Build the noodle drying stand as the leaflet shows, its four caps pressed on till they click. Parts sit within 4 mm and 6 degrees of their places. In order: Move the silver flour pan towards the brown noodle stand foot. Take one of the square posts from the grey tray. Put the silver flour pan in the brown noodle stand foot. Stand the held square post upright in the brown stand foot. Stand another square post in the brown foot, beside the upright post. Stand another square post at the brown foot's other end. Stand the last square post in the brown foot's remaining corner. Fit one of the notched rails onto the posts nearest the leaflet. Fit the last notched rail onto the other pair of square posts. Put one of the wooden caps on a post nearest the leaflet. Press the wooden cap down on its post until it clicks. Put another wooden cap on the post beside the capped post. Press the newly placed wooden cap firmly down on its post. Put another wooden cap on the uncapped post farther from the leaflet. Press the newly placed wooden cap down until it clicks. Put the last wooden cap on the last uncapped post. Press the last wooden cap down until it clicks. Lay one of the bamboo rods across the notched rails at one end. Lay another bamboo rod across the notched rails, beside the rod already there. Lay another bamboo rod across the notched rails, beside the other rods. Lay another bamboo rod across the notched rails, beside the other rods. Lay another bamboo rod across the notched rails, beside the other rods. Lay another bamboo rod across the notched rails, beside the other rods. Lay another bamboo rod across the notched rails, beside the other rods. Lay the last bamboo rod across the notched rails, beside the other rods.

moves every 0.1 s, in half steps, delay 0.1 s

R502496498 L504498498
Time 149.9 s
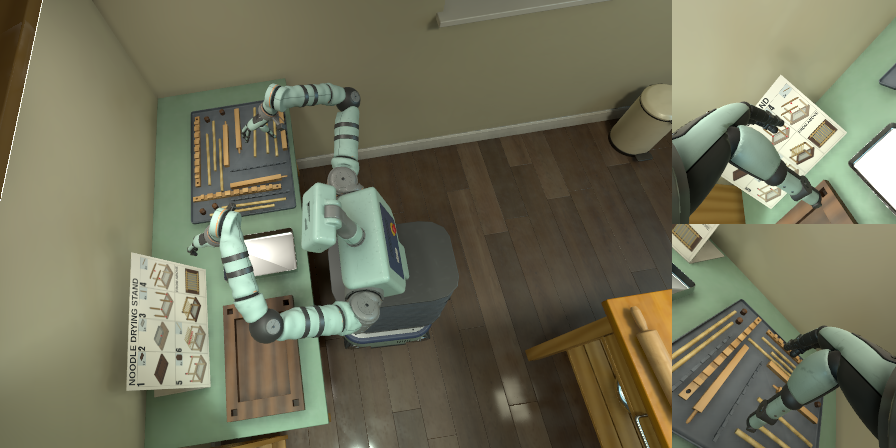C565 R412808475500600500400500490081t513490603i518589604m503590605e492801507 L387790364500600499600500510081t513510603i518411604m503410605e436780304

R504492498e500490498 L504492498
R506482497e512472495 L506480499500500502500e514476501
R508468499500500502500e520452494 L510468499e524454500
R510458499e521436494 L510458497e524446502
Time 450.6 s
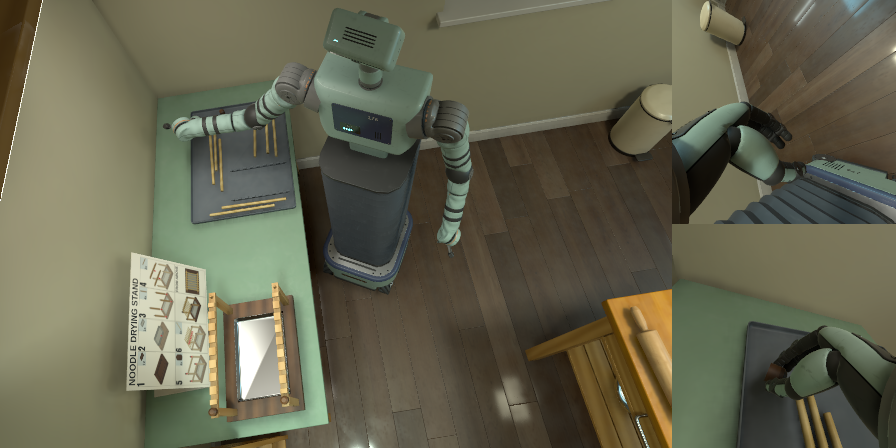C565 R326860528465593514537500593019t512527605i518555606m503561605e406811501 L587936425461591510420472447030t513482604i517439605m503440605e586825444

R504494496500498500500
R514488477498484496500
R528482455495470490500
R538478438494458484500
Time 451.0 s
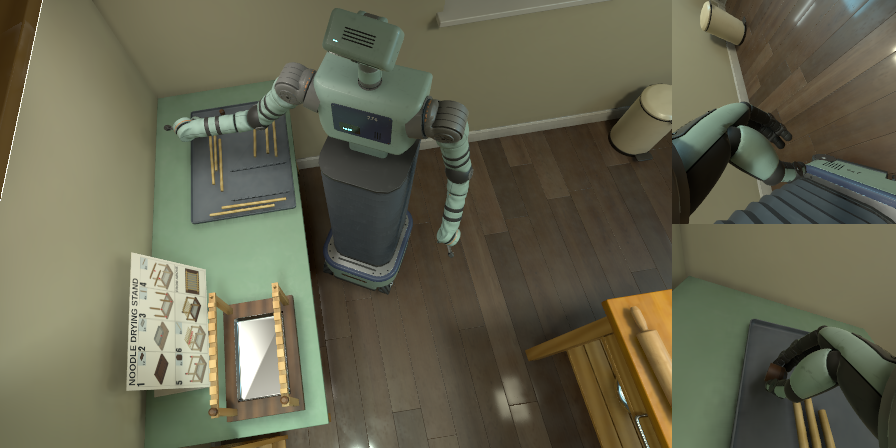C565 R327858524467594510529500596019t513527605i518555606m503561605e408813502 L587936425461592510420472447030t513482604i517439605m503440605e586825444

R545474425496448482500
R548472417496442482500e553524511
R548472415496440480500e548518515
R548472413496438480500e539514512
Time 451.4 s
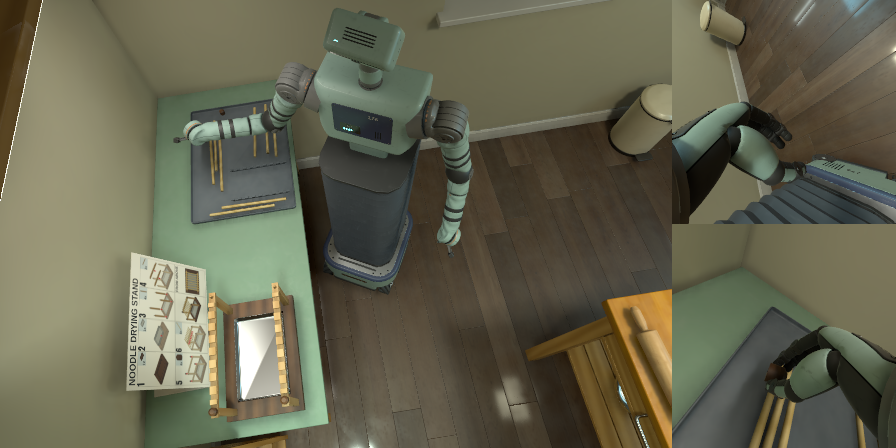C565 R338853507478597496490502599019t513527605i518555606m503561605e421819503 L587936425461591510420472447030t513482604i517439605m503440605e586825444

R547472411496436482500e535510511
R547472411497436486500e529506511
R547472411499436488500e521504510
R550472413501436488500e515502511
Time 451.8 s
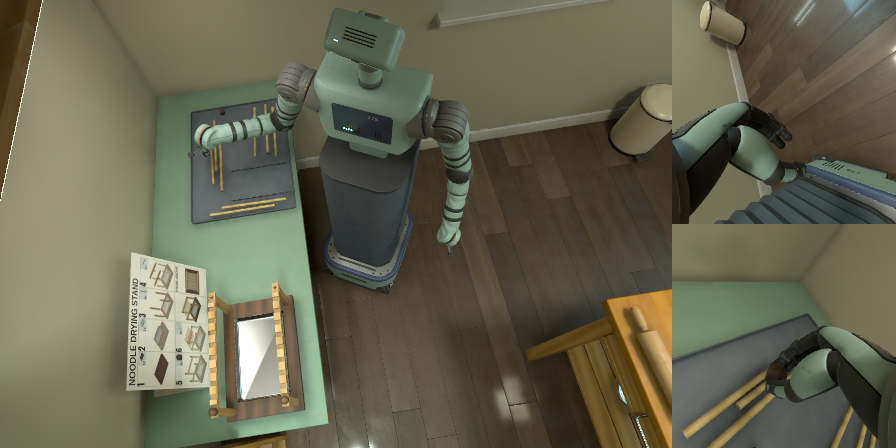C565 R348848487493599488445507583019t513527605i518555606m503561605e428822506 L587936425461591510420472447030t513482604i517439605m503440605e586825444

R549472411501436490500e507500509
R547472411501436492500e501496510
R547472411501434494500e495496509
R549472411502434498500e489494507
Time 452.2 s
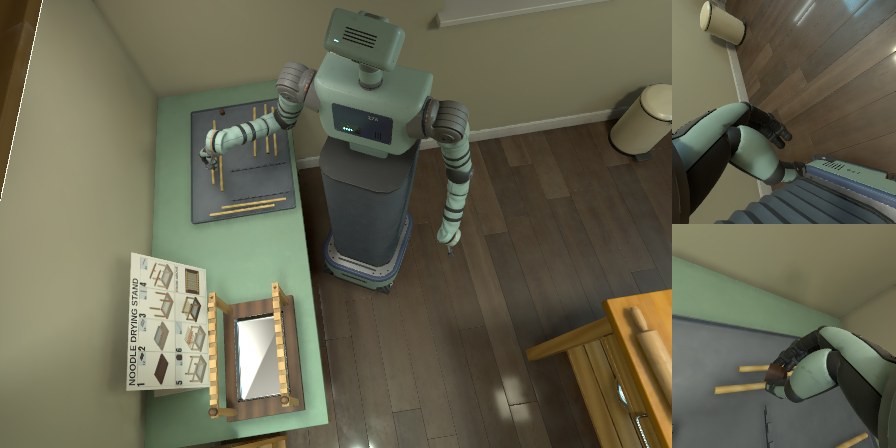C565 R359842468505599490413509548019t513527605i518555606m503561605e430822508 L587936425461591510420472447030t513482604i517439605m503440605e586825444

R549472411504436500500e482494504
R549472411504436502500
R549472411502434504500
R549472411503434506500
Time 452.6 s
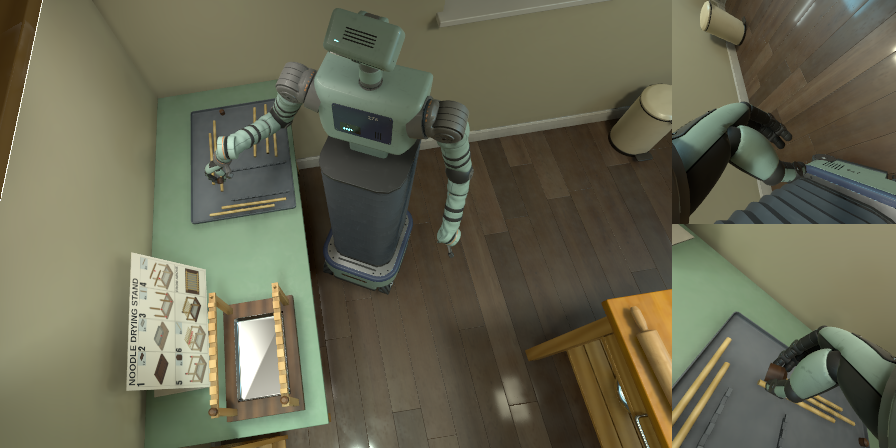C565 R370836449507600497400507501019t513527605i518555606m503561605e427820508 L587936425461591510420472447030t513482604i517439605m503440605e586825444

R551472410503436508500
R551472410503436510500e456484484
R551472410503436512500e452482479
R552472412502438516500e453484473
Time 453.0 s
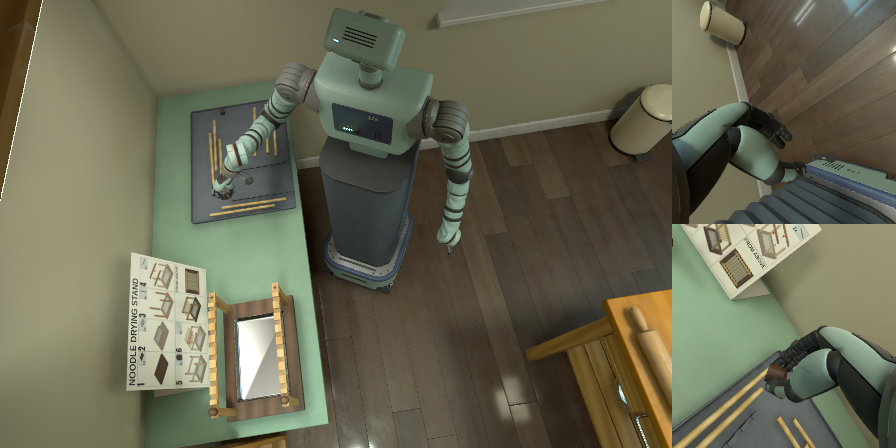C565 R381830429500600502411501454019t513527605i518555606m503561605e419818505 L587936425461591510420472447030t513482604i517439605m503440605e586825444

R554472412500438518500
R554472412500438520500
R554472412498438522500
R554472414498440524500
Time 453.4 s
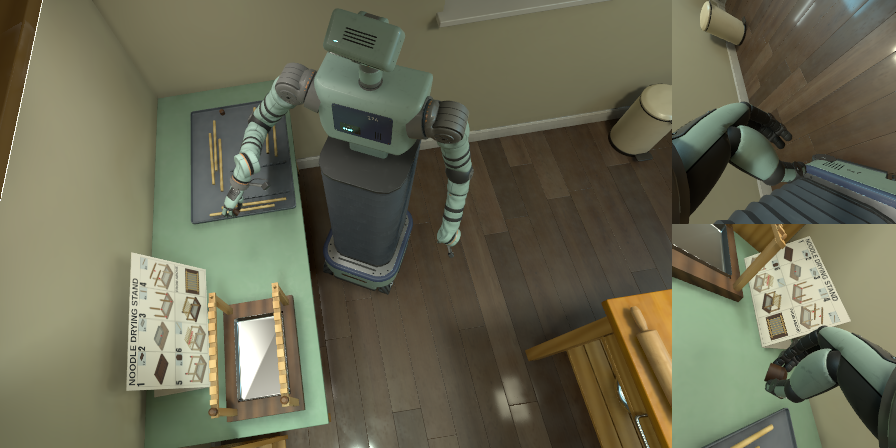C565 R393825410484599500443491419019t513527605i518555606m503561605e409814497 L587936425461591510420472447030t513482604i517439605m503440605e586825444

R554472414497440526500
R552472414495442529500
R552474414493442529500
R554474414491444531500
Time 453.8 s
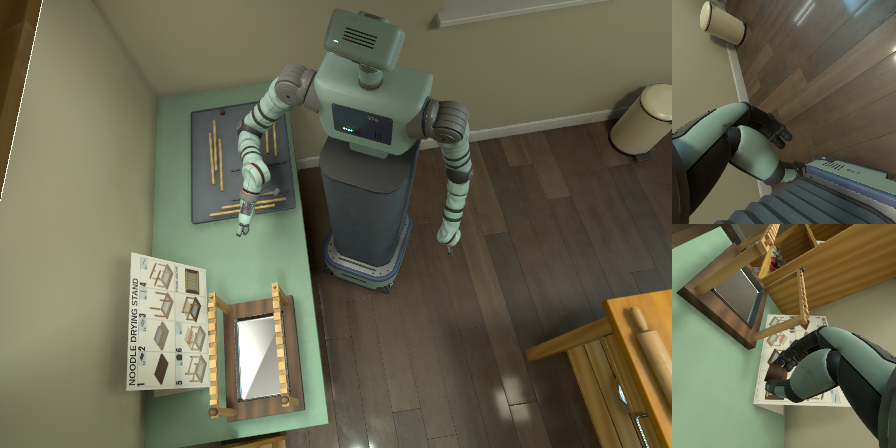C565 R404819391465593487486481403019t513527605i518555606m503561605e401810485 L587937425461591510420472447030t513482604i517439605m503440605e586825444

R554472414489446533500
R554472416487446535500
R552474416486448538500
R552474414484450538500
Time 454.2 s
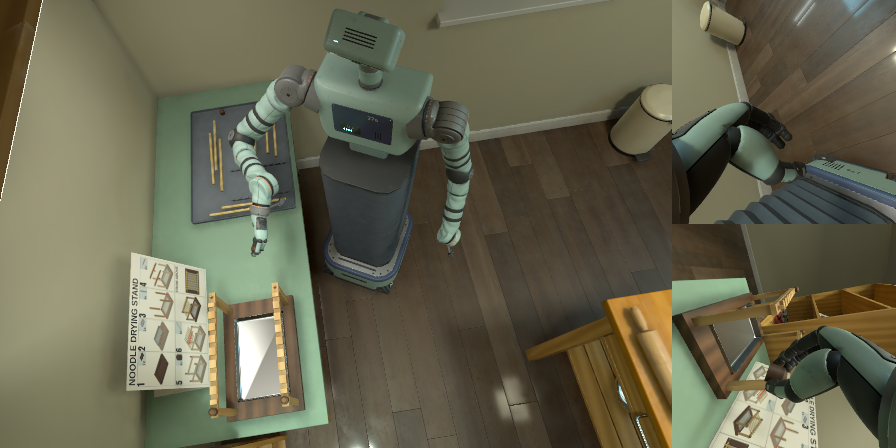C565 R415813371452580464531477408019t513527605i518555606m503561605e397805472 L587937425461591510420472447030t513482604i517439605m503440605e586825444

R552474416482450538500
R548476419480452538500
R545476423480456536500
R538478434481464530500
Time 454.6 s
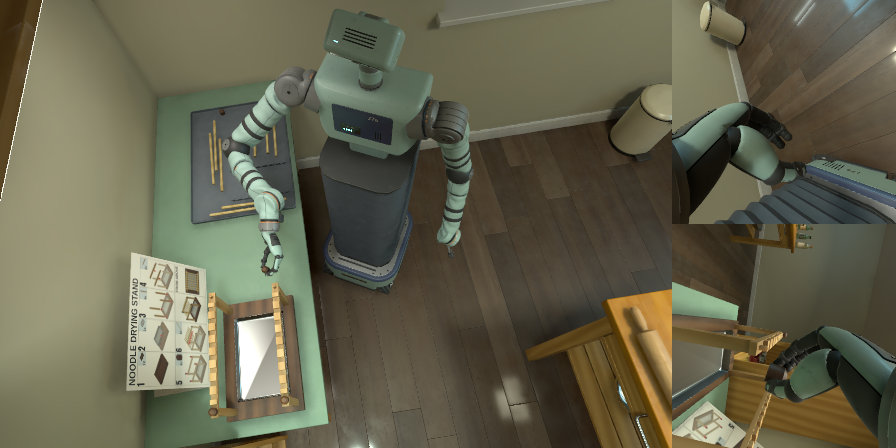C565 R426808351449558436568481429019t513527605i518555606m503561605e395798458 L587937425461591510420472447030t513482604i517439605m503440605e586825444

R529486449484472524500
R515504472489484515500
R505520493
R500516502
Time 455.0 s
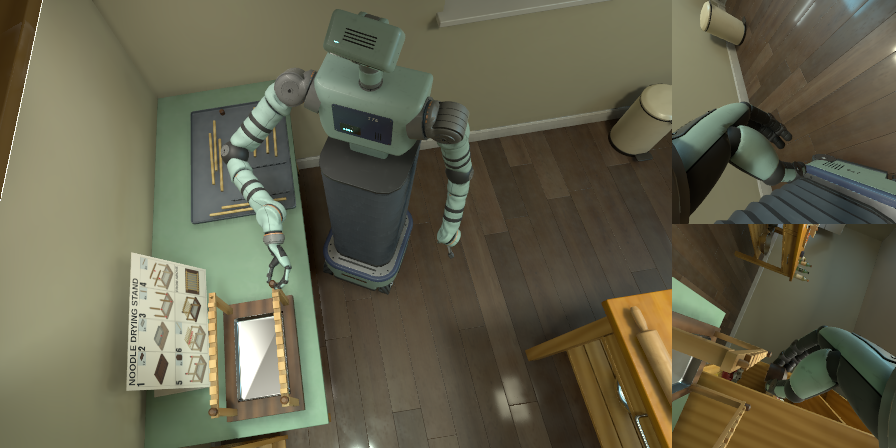C565 R431807342453544424581486443019t513527605i518555606m503561605e395794450 L587937425461591510420472447030t513482604i517439605m503440605e586825444

hold
R500498502
hold
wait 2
R498496502
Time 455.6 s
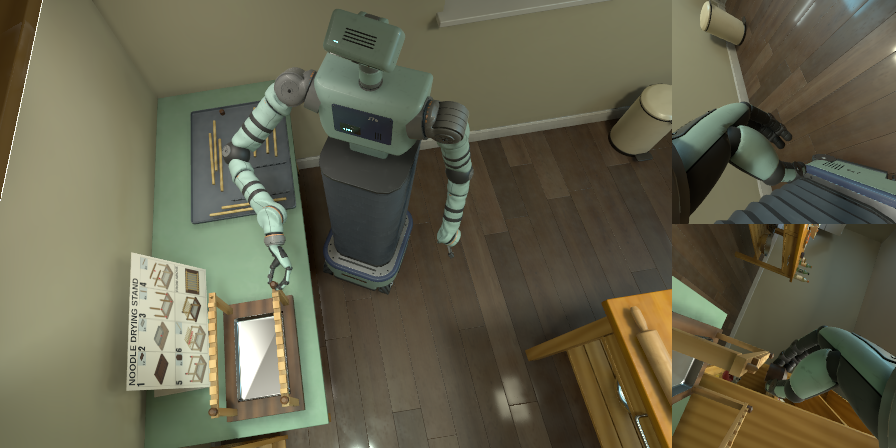C565 R432809342453544423581486443019t513527605i518555606m503561605e396796451 L587937425461591510420472447030t513482604i517439605m503440605e586825444

R498496504
hold
hold
hold
R498502504496498498500
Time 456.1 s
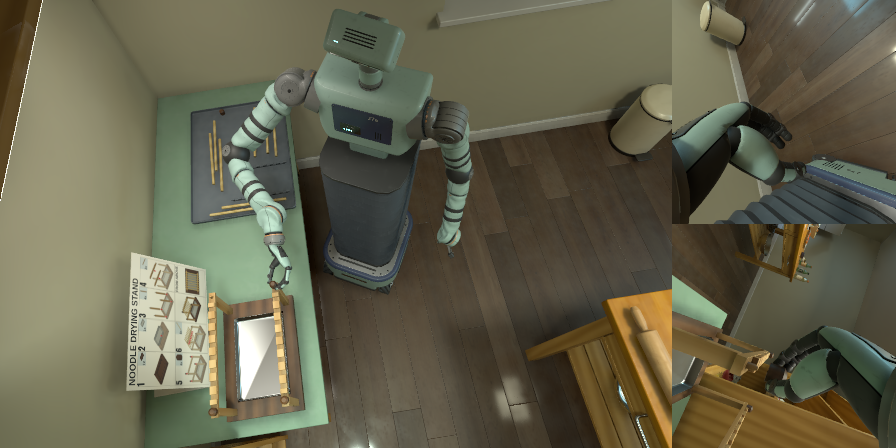C565 R431809342453544423581486443019t513527605i518555606m503561605e396795451 L587937425461591510420472447030t513482604i517439605m503440605e586825444

R497506506492498497500
R499506506
R500506504
R500508502
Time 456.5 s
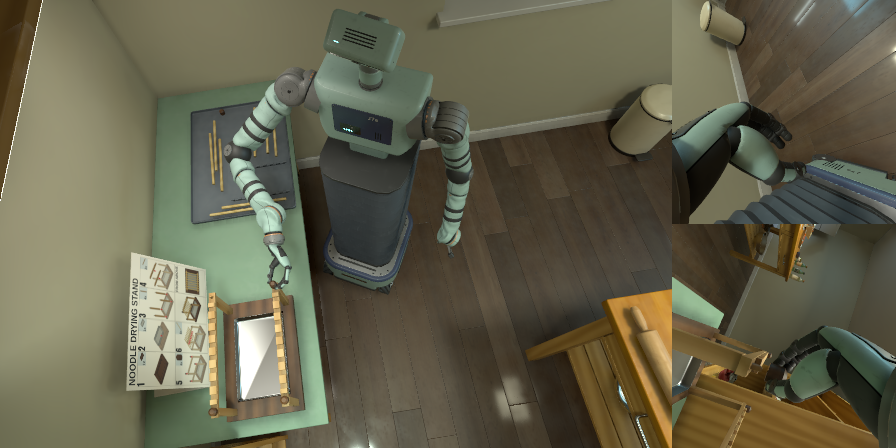C565 R431810343455542421581483444019t513527605i518555606m503561605e397798453 L587937425461591510420472447030t513482604i517439605m503440605e586825444

R500508502
R500508502
R500510500
R500510502
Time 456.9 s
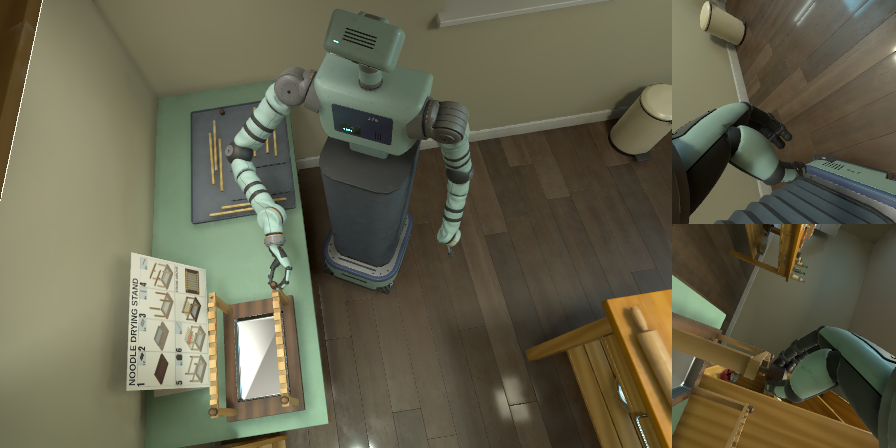C565 R431813343455542421581483444019t513527605i518555606m503561605e398799454 L587937425461591510420472447030t513482604i517439605m503440605e586825444

R500508502
R500504502
hold
hold
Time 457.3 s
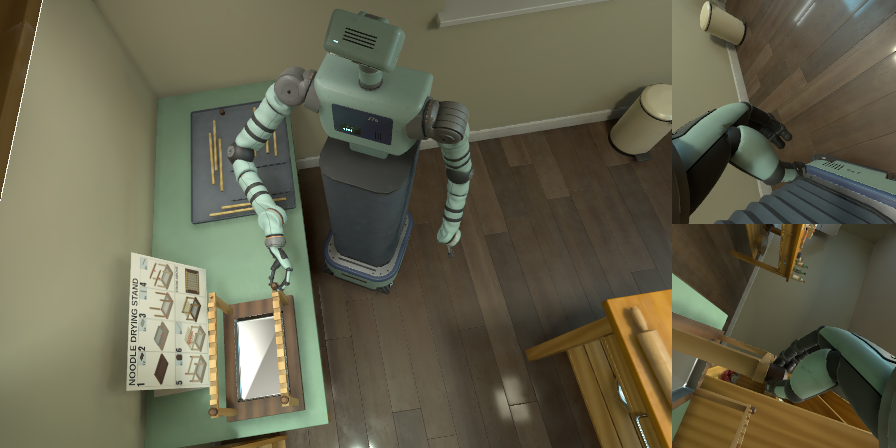C565 R431815343455542421581483444019t512527605i518555606m503561605e399800454 L587937425461591510420472447030t513482604i517439605m503440605e586825444

hold
R500498502t501500500i500496499
Rt501500500i500499500
R500498502t500499500i500501500m500501500
Rt500499500i500502500m500502500
Rt500498500i500503500m500503500
R500494502t500497500i500503500m500504500
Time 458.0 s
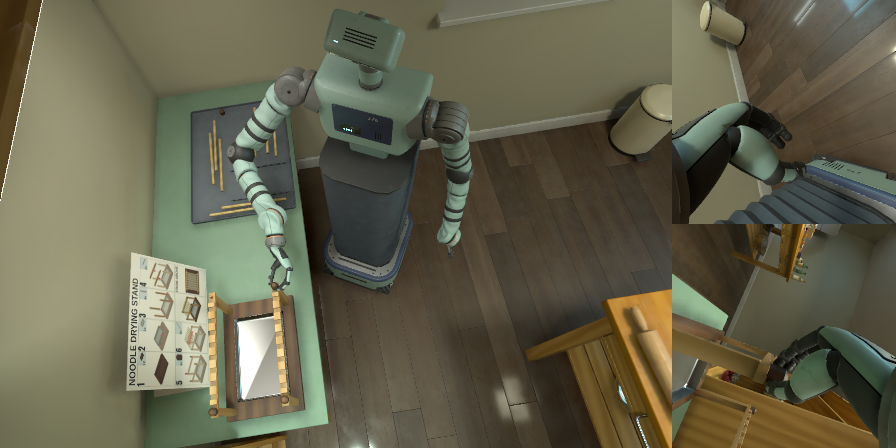C565 R431815343455542421581483444022t512525605i518556606m503562605e399800455 L587937425461591510420472447030t513482604i517439605m503440605e586825444

R502482504t501494500i500506499
R503468506502500500500i500504499m500501500
R505460508510494497500i500502499m500498500
R505460506518490496500m500497500
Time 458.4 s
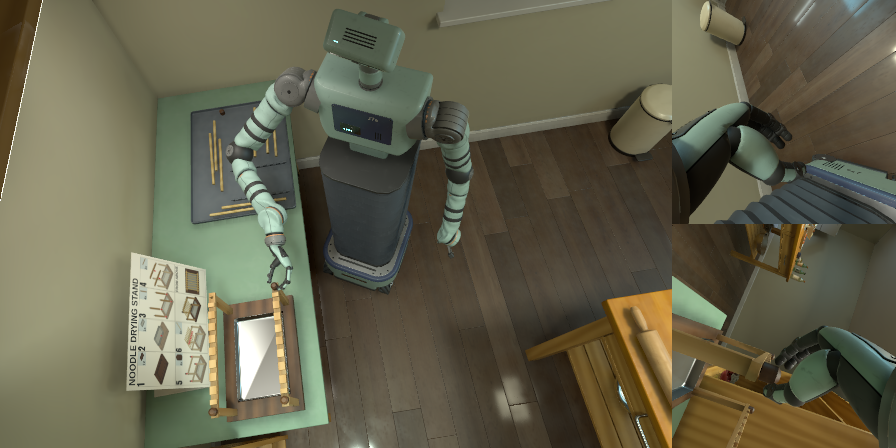C565 R431812343455543422581483444031t512520605i518561606m503565605e397799454 L587937425461591510420472447030t513482604i517439605m503440605e586825444

R502470502529484493500i500499500m500496500
R498478498539478490500m500497500
R496484496547476489500
R493488495551476489500
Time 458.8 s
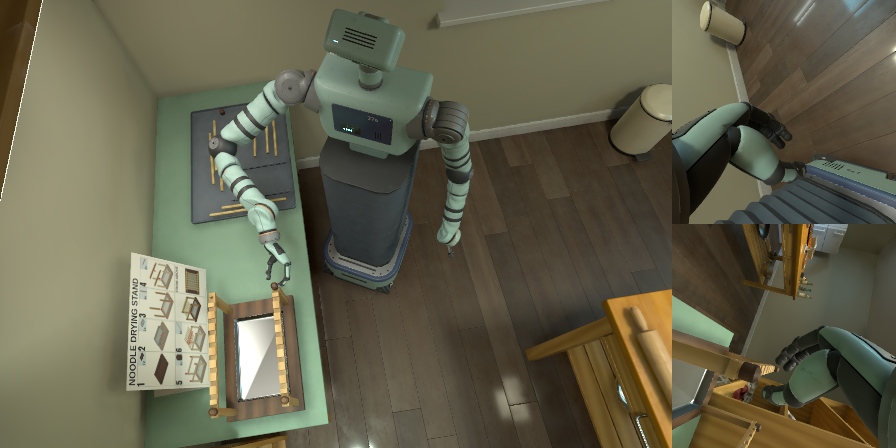C565 R432806344466560428587490451030t513519605i518561605m503562605e388779447 L587937425461591510420472447030t513482604i517439605m503440605e586825444

R489486493551478489500
R489484491551478489500
R497486492549476487500
R499488494547476487500
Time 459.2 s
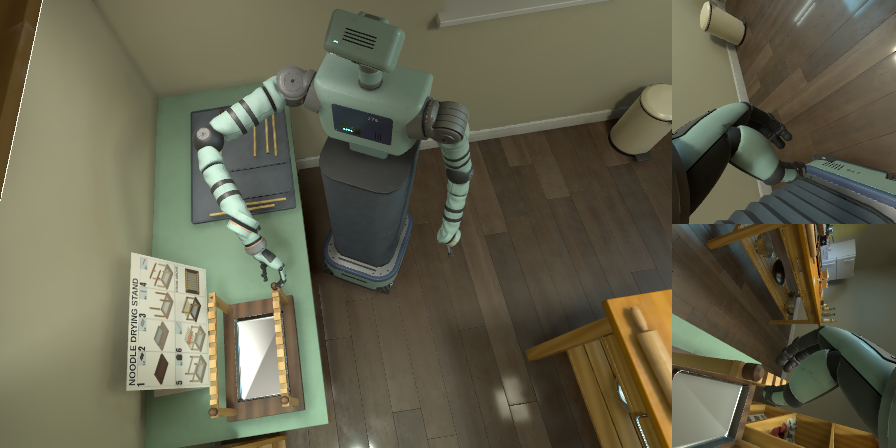C565 R431806343482585451593499464030t513518605i518560605m503561605e388756436 L587937425461591510420472447030t513482604i517439605m503440605e586825444

R499492494541480490500
R502494496531484493500
R502508500518492496500
R500518502
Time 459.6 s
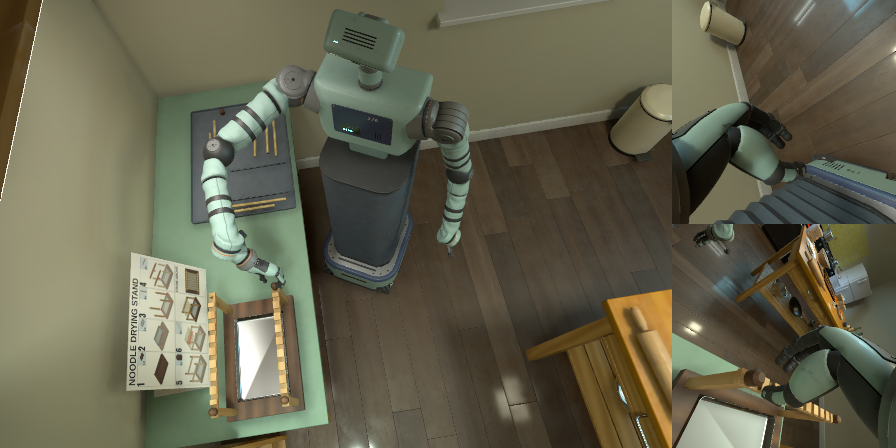C565 R431805342495597477598500480030t513518605i518560605m503561605e398756425 L587937425461591510420472447030t513482604i517439605m503440605e586825444

R498514504
hold
R500498502
hold
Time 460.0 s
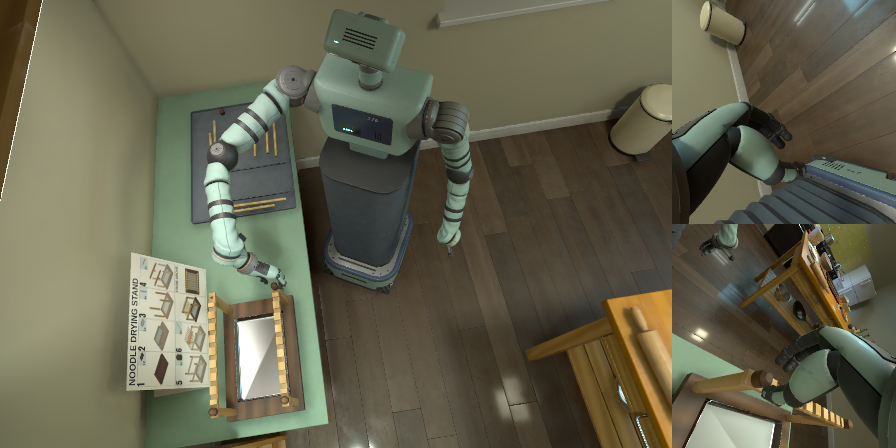C565 R431808342496598480598500481030t513518605i518560605m503561605e399757424 L587937425461591510420472447030t513482604i517439605m503440605e586825444

hold
hold
R500498496522500496500t500506500i500495500m500495500
R499500490541500492500
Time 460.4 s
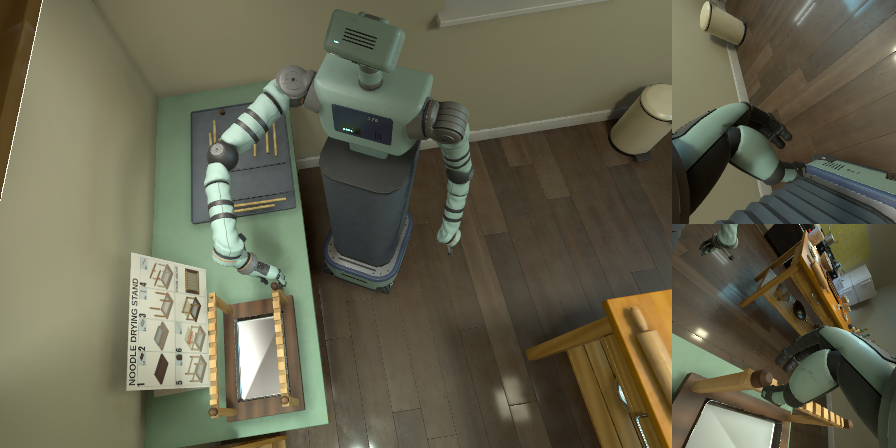C565 R431808342496598480598500480030t513518605i518560605m503561605e399757424 L587937425461591510420472447030t513482604i517439605m503440605e586825444

R501500494530500495500i500494500m500495500e573508448
Rt500505500i500494500m500495500
R500498504t500505500i500494500m500495500
R499498506500500500500t500505500i500494500m500495500
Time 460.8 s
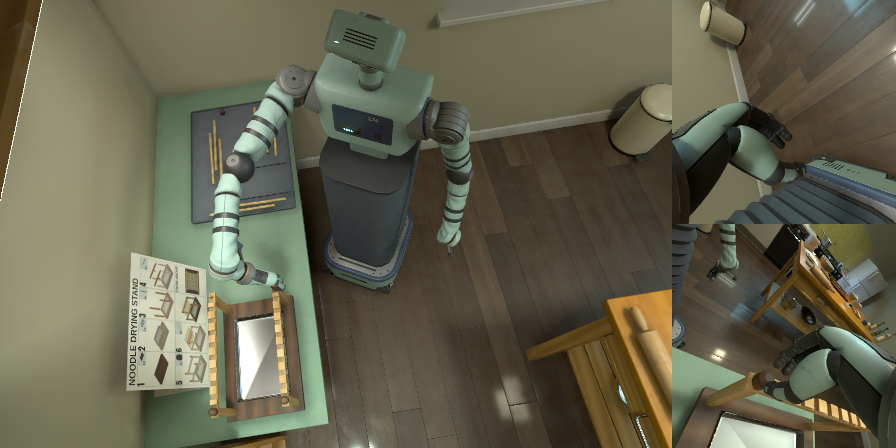C565 R431808341500600500598500481017t513524605i518554606m503555605e412758415 L588937425461591510420472447030t513482604i517439605m503440605e586825444

Rt500505500i500494500m500495500e506510497
R498498502t500505500i500494500m500495500
R500500500t500505500i500494500m500495500
R502500502t500506500i500495500m500495500
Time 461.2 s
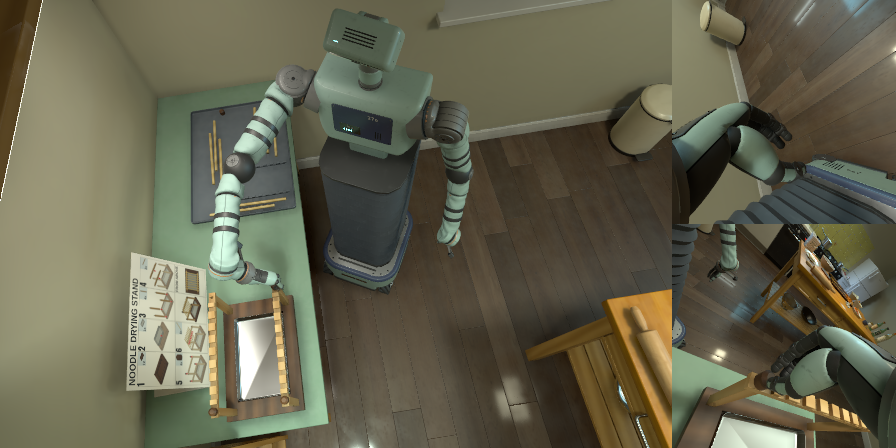C565 R431809341500600500598500481005t513530605i518547606m503549605e412760414 L587937425461591510420472447030t513482604i517439605m503440605e586825444

R500504504t500505500m500495500
R498506504t500506498i499494498m500498499
R500510504t502518492i498486494m501494497
R500516502t501512495i499490496m500497498
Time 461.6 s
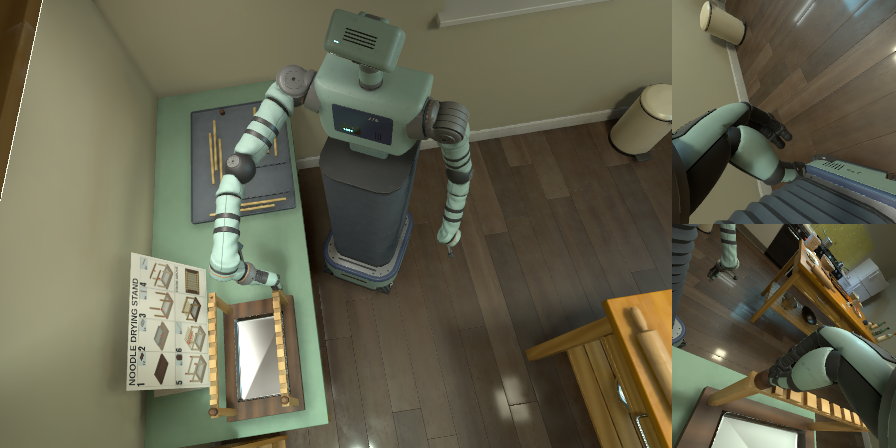C565 R431810341500600500598500481000t513535605i518544606m503543605e412760414 L588937425461591510420472447030t513482604i517439605m503440605e586825444

R498524502t501508497i499492497m500499499
R498528500
R496528500
hold
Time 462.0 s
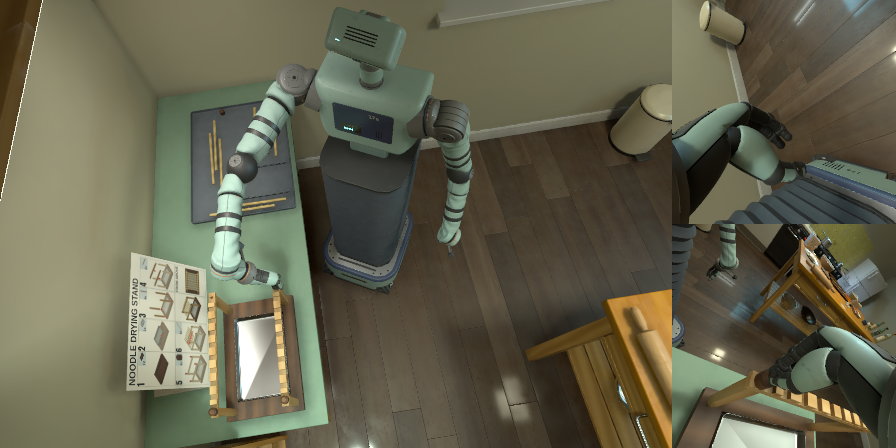C565 R432810341500600499598500480000t512534605i518543606m503542604e414761414 L588937425461591510420471447030t513482604i517439605m503440605e586825444

hold
R494508499t501508498i499493498m500500501
R494490501t501502499i499499499m500504501
R496486500t500492500i500509501m500512502
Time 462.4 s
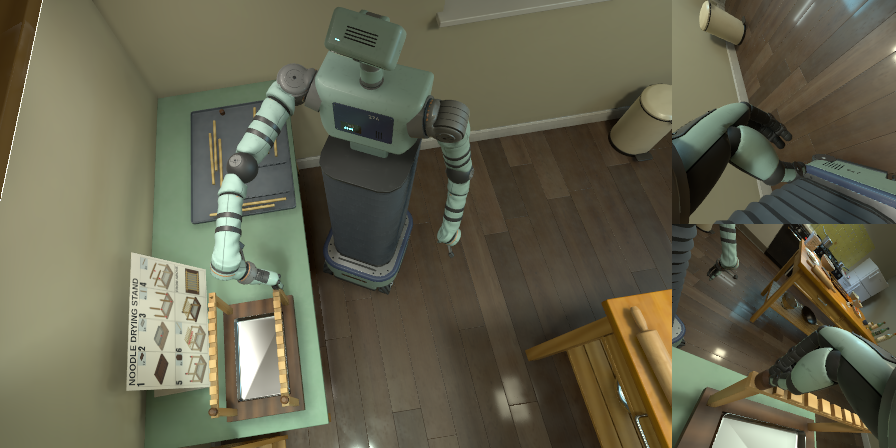C565 R431810341500600500598500481000t512535605i518543606m503542604e413760414 L588937425461591510420472447030t513482604i517439605m503440605e586825444

Rt501484500i500517501m500515501
Rt501485500i501517501m500514501
R503494506i500515499
R502504504i500507499m500504500
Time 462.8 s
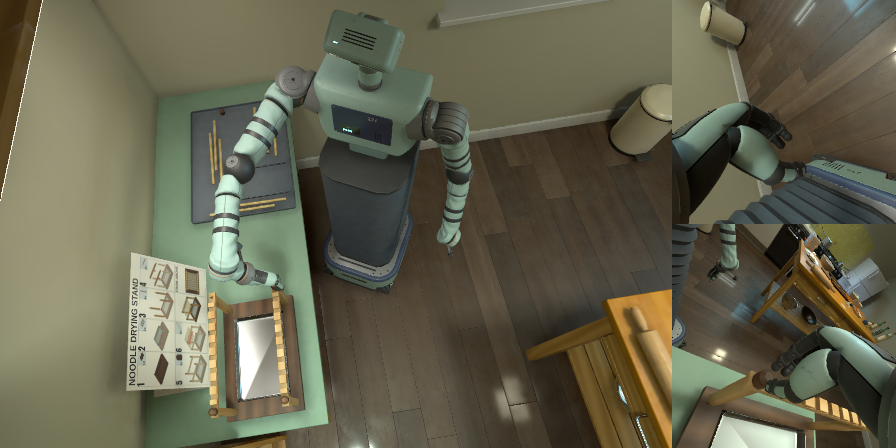C565 R431809341500600500598500481019t513523605i518553607m503556606e412760415 L587937425461591510420472447030t513482604i517439605m503440605e586825444

R500512504
R500516502i500500499
R500516502
R500516504
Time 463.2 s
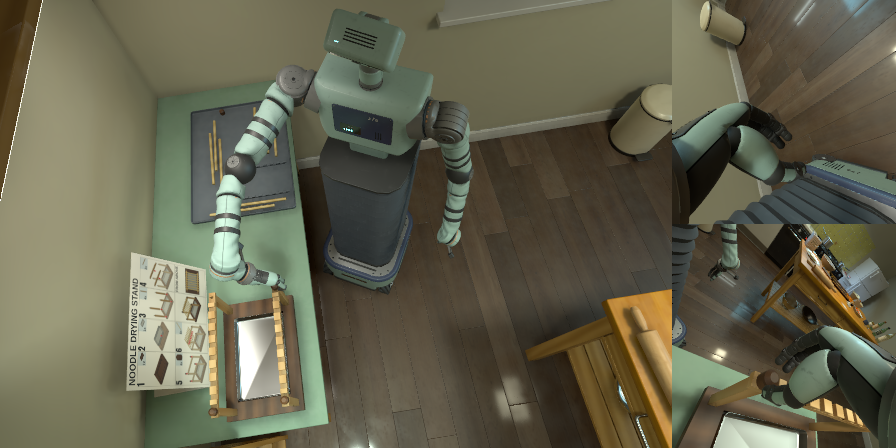C565 R431811341500600500598500481029t513518605i518560606m503560606e412761415 L587937425461591510420472447030t513482604i517439605m503440605e586825444

R500514504
hold
R498500502
hold
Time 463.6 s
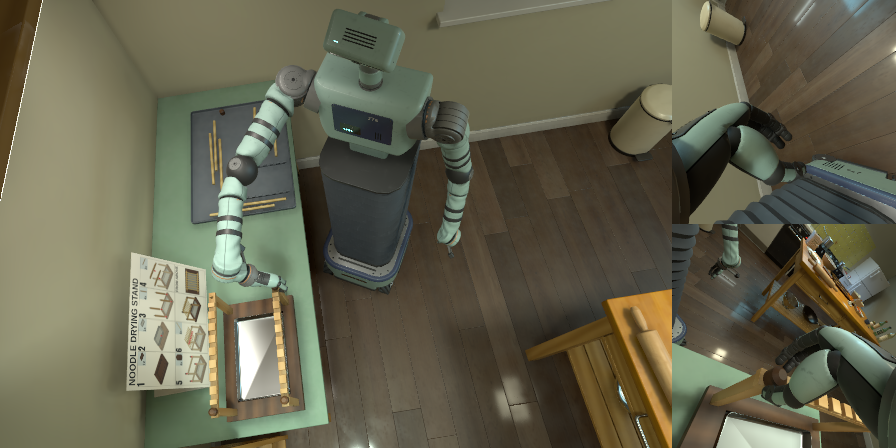C565 R431814341500600500598500481029t513518605i518560605m503560606e413763415 L587937425461591510420472447030t513482604i517439605m503440605e586825444

hold
R500496504t500503500i500498500m500497500
Rt500505500i500496500m500494500
R500496502t500505500i500496500
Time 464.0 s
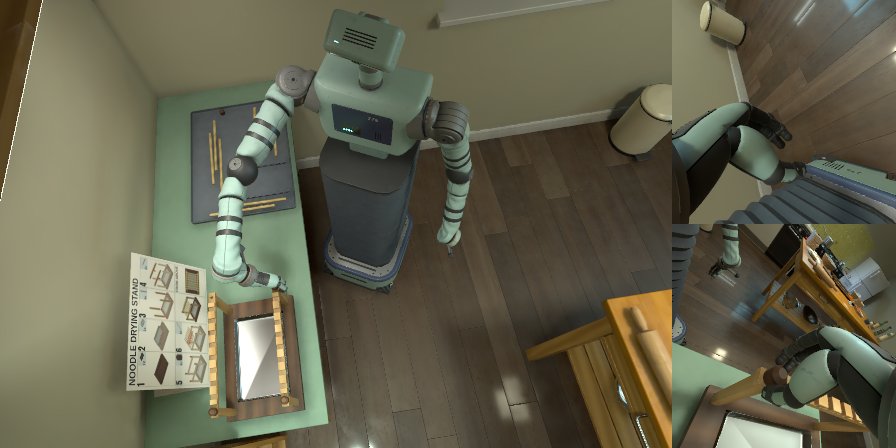C565 R431815341500600500598500481029t513519605i518560605m503559606e413763415 L587937425461591510420472447030t513482604i517439605m503440605e586825444

R500496502t500505500i500496500m500494500
Rt500504500i500496500m500494500
Rt500504500i500496500m500494500
R500494504t500499500i500496500m500499499
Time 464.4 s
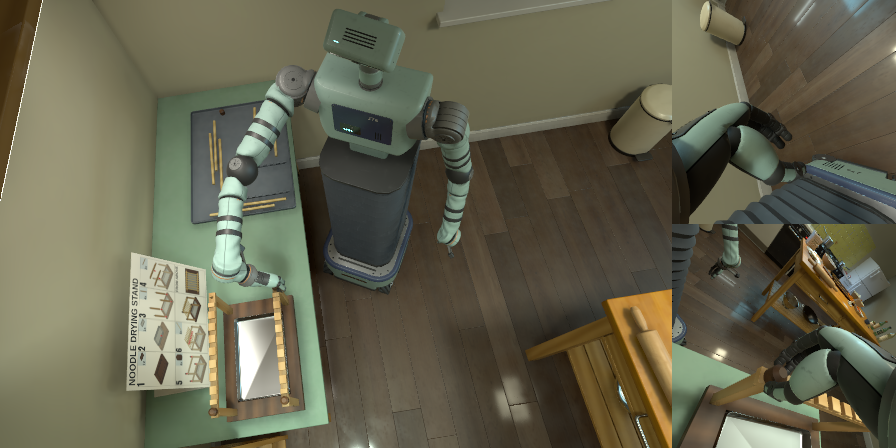C565 R431814341500600500598500481018t513524605i518555605m503553606e413763414 L587937425461591510420472447030t513482604i517439605m503440605e586825444

Rt500502499i500499500m500498499
R500492502t500507498i500498499m500497498
Rt501512497i499496499m500496499
Rt501513496i499494498m500495498
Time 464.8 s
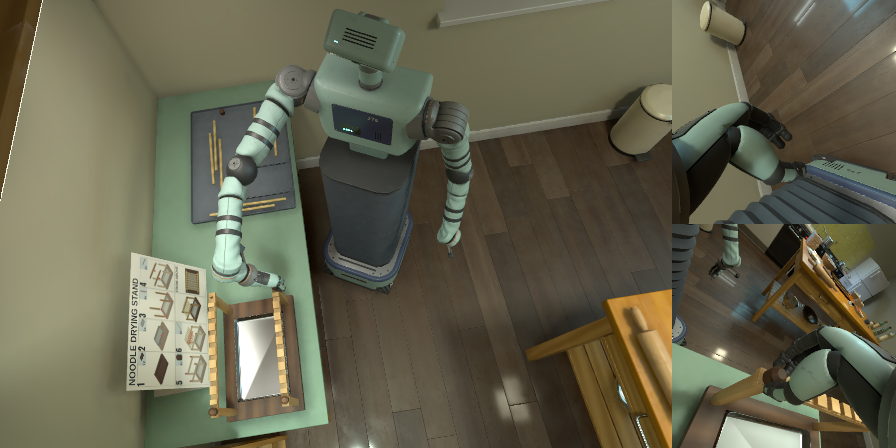C565 R431814341500600500598500481017t513523605i518553605m503551606e413763415 L587937425461591510420472447030t513482604i517439605m503440605e586825444

R500494504
Rt500511497m501494498
Rt500509498i500495498m501495498
Rt500506499i500497499m501497499
R500500502t500502500i500499500m500499500
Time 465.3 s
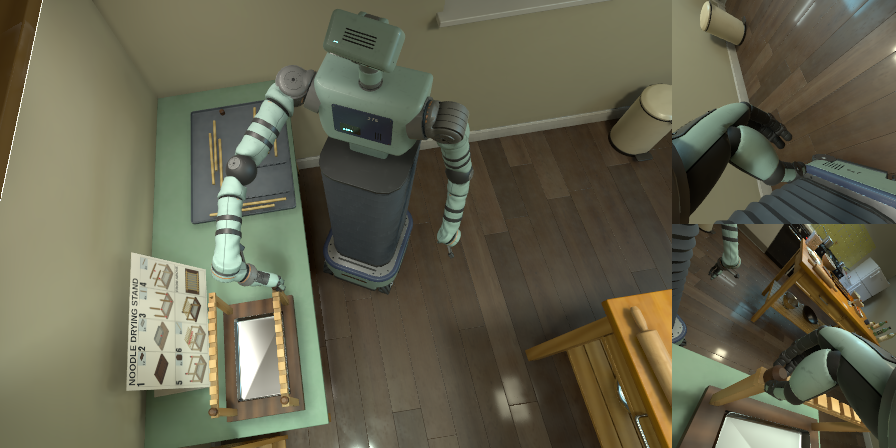C565 R431813341500600500598500481015t513524604i517553605m503551606e413762415 L587937425461591510420472447030t513482604i517439605m503440605e586825444

R500504502t500500499i500501500m499501500
Rt500499500i500501500m499502500
R498494504i500502500m499502500
R493476507500500504500t500498500i500503500m500503500
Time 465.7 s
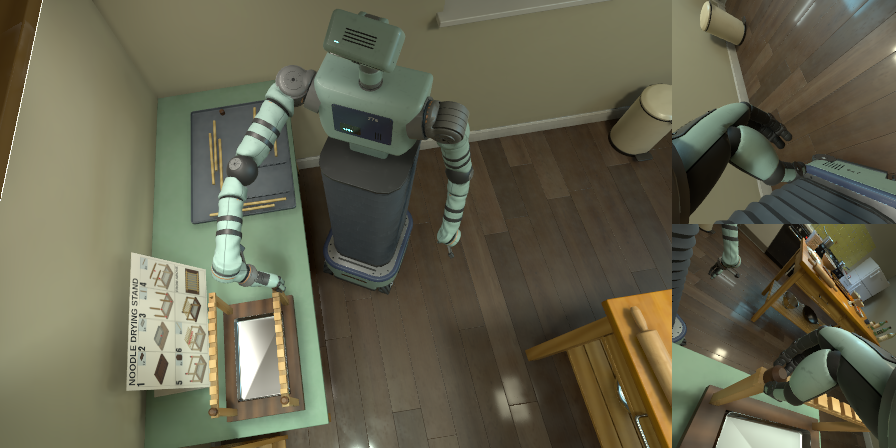C565 R431814341500600500598500481018t513523604i518554605m503552606e413763414 L587937425461591510420472447030t513482604i517439605m503440605e586825444

R483456512501500508500t500495500i500506500m500507500
R464448522501500514500i500506500m501508499
R443452532504500520500i500504500
R422468544507498527500
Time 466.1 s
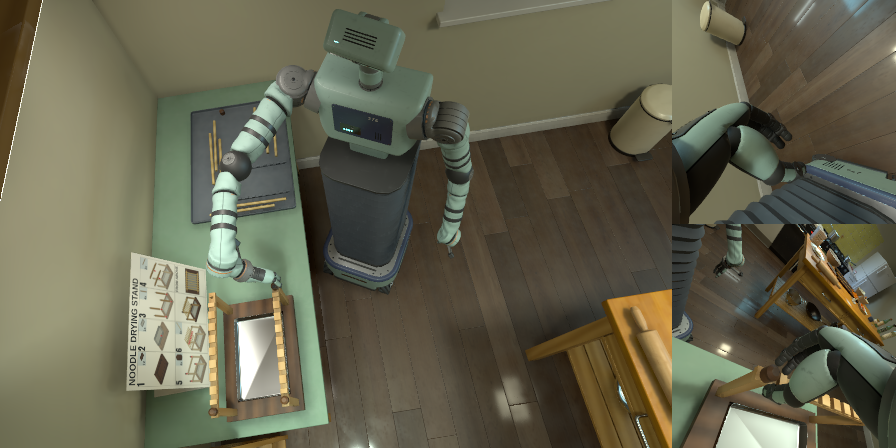C565 R426807343493600500598507481027t513519605i518560605m503559606e408758417 L587937425461591510420472447030t513482604i517439605m503440605e586825444

R407482556507498533500
R404494562507496533500
R404502566509494533500
R406508570512492535500
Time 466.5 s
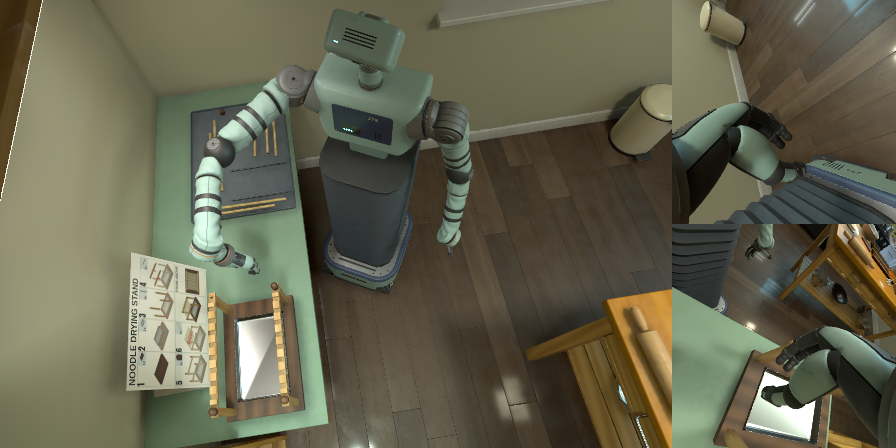C565 R407802355471595504594530483031t513518605i518561605m503562605e397753426 L587937425461591510420472447030t513482604i517439605m503440605e586825444

R409512573512490535500
R411514579513490533500
R414516581515488531500
R416516585515486531500
